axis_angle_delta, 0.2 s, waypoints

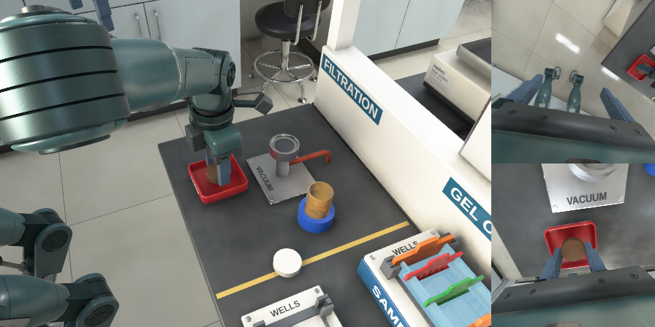R 453 -327 35, 0 0 -100, -24 -97 0, 42. L 416 -30 238, 0 0 -100, 0 -100 0, 110. Camera 177 -715 554, 45 51 -73, 74 -67 -1

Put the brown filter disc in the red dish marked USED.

right position: 0.0 0.1 -1.3; rotation: 0.09 -0.99 0.08 0.1; gripper: 5.5
left position: 0.0 0.0 0.0
